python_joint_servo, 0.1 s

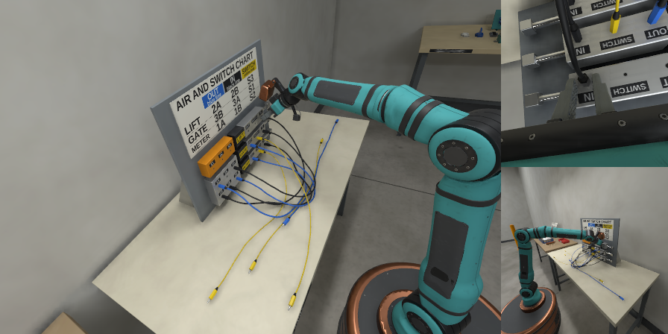R joints 42 8 91 37 42 -52, 734 -482 225, 74 -12 -66, 17 99 0, 22. Camera 409 413 756, 34 -68 -65, -93 -34 -13
arm.servo_j([0.731, 0.142, 1.597, 0.646, 0.740, -0.900])
arm.gripper.move(0.022)

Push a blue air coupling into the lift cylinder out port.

arm.servo_j([0.755, 0.098, 1.614, 0.619, 0.754, -0.870])
